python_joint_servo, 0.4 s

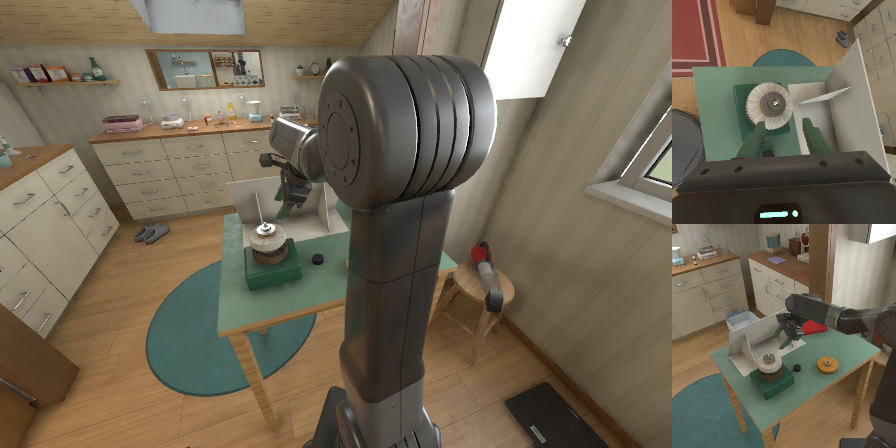R joints -43 16 81 25 57 88, 426 369 259, 8 57 -82, 79 47 40, 52. Torso joints 394. Base. Camera -86 29 613, 78 26 -57, 32 -95 0
arm.servo_j([-0.746, 0.279, 1.407, 0.445, 1.003, 1.527])
arm.gripper.move(0.052)
torso.move(0.394)
base.move(0.000, 0.000, 0.000)

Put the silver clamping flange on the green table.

arm.servo_j([-0.767, 0.262, 1.459, 0.556, 0.888, 2.084])
